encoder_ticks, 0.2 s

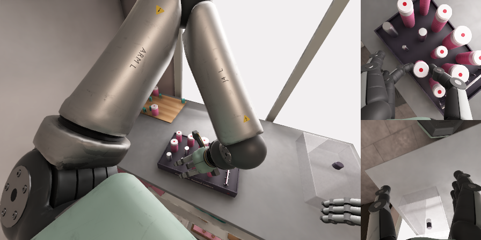R joints 129 48 -124 122 -74 20 69, 453 -254 149, 0 0 -100, 0 100 0, 126, tips 0 -75 145, 23 74 147, 0 74 147, -23 74 147. L joints 130 6 -129 138 -68 8 3, 375 187 95, 18 41 -89, 91 -41 0, 27, tips 0 23 145, 23 -78 145, 0 -21 146, -23 -77 145. Torso joints 639. Base. Head 40 44. Camera 117 52 590, 55 47 -69, 65 -76 0
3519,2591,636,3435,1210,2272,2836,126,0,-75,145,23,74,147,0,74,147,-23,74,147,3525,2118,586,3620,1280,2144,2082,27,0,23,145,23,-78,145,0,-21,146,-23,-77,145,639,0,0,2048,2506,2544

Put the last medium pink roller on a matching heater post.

3519,2591,636,3434,1210,2272,2836,126,0,-75,145,23,74,147,0,74,147,-23,74,147,3523,2117,586,3618,1281,2144,2083,27,0,24,145,23,-78,145,0,-21,145,-23,-78,145,639,0,0,2048,2506,2544
